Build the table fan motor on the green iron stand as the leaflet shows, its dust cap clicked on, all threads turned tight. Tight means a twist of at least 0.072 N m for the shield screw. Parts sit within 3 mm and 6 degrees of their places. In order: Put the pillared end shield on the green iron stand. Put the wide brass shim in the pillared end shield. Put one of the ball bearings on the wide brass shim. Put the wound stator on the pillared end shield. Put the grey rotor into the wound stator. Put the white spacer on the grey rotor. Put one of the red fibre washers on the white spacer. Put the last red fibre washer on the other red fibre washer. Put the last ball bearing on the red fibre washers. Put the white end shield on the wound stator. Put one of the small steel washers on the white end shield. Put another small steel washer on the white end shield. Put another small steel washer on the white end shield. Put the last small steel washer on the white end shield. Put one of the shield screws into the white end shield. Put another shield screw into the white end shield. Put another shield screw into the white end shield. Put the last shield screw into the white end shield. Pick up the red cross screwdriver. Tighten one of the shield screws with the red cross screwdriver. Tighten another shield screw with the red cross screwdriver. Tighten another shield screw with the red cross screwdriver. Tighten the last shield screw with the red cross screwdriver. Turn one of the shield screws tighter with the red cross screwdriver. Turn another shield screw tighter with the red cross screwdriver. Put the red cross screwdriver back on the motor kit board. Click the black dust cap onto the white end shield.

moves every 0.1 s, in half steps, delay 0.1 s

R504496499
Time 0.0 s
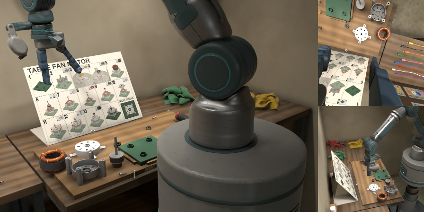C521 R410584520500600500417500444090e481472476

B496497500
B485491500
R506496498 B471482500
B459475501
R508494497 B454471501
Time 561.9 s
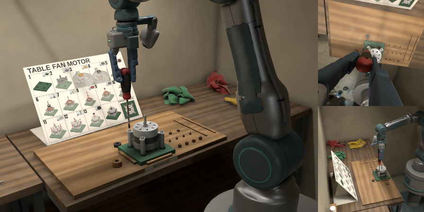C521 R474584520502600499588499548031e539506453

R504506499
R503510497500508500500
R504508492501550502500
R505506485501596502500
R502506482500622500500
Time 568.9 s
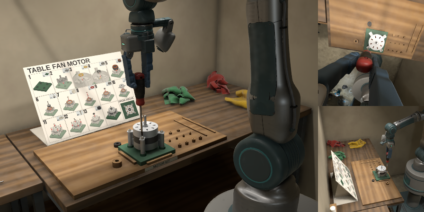C521 R486584505501600500587499549031e552502439

R501504497
R501508497
R501510497500508500500
R502508493498548501500
R504506488498594501500
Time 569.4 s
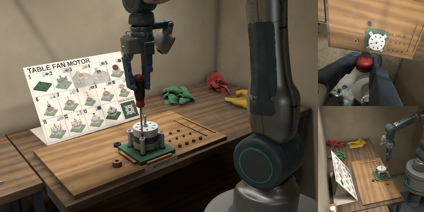C521 R486585505501600500588499548031e552502440

R502506482498620501500
R500506481500626500500
R496506482498628501500
R494506483499628503500
R490506484499628503500
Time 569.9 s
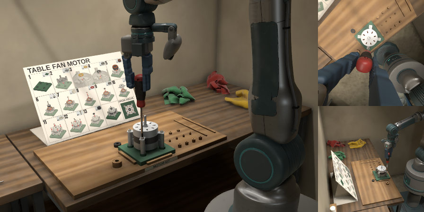C521 R486585502500600499590499456031e553502438

R489506487499620503500
R491506493498578501500
R496506495498532501500
hold
R501506497499502503500
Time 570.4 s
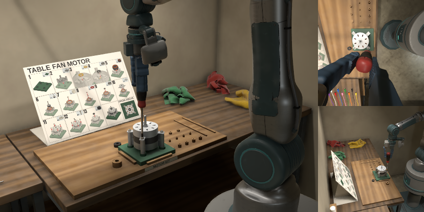C521 R484585500500600500532500405031e553502437

hold
hold
R494506496498548501500
R488506496499598503500
R484506497499624503500
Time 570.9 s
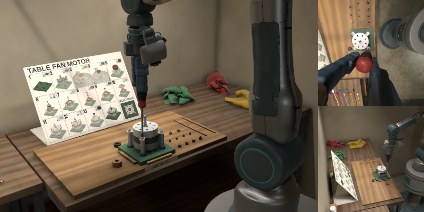C521 R483585499499600500511500401031e553502437

R485506501499626503500
R485506505499628503500
R488506508499620503500
R493506505499578504500
R498506501499534504500
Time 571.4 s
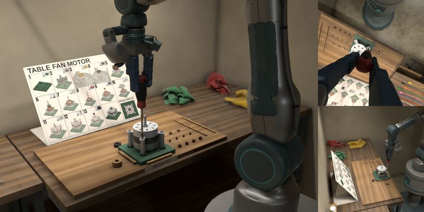C521 R480586501500600501424501435031e551502439

hold
hold
R498506505499548503500
R495506510499598503500
R497506514499626504500
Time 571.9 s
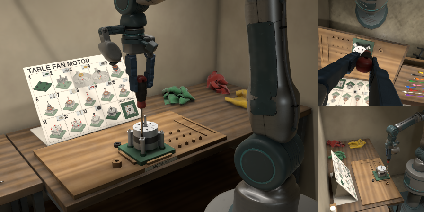C521 R479586501500600501411500455031e550502440

R501506515501626504500
R505504515501628504500
R507504514501620504500
R507504508501578504500
R504504501501532502500
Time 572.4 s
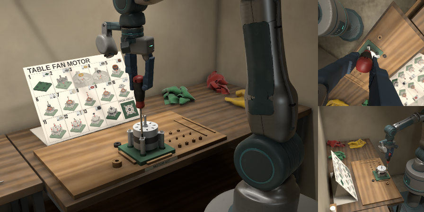C521 R480586505501600501423500564031e548503442

hold
R499504498503502501500
hold
hold
hold
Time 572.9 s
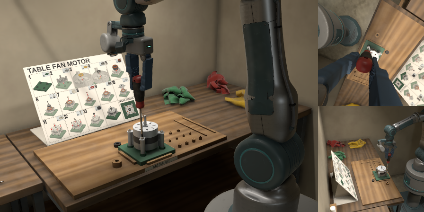C521 R480586505501600502428500569031e548503442

R508504504501548502500
R513504506501596502500
R517506507501622502500
R518506502501624502500
R518506498501626502500
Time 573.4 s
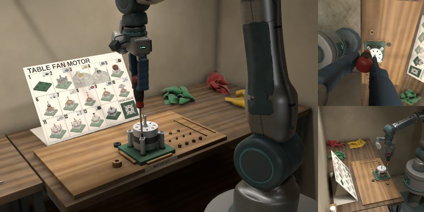C521 R481586507501600501471500596031e549503442

R517506494502618499500
R511506496500578500500
R506506498499534498500
hold
hold
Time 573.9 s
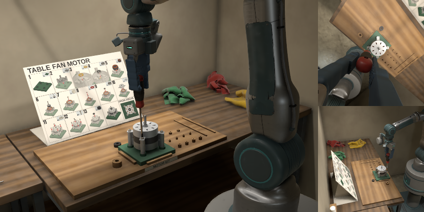C521 R484586507501600500547499588031e550502441

R503504497
R503500497
R503492497
R499486498500474500500
R494484500500428500500
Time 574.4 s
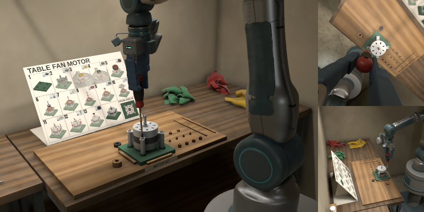C521 R484586507501600500547499588031e550502441

R487488500500390500500
R484496497502376499500
R485498495500376500500
R488498490500376500500
R490498489500376500500
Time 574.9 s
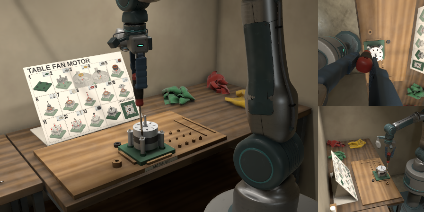C521 R481584506501600502463499593031e549502441

R493498486501374502500
R496496484500374500500
R498498482500374500500
R500498483500374500500
R505498483500374500500
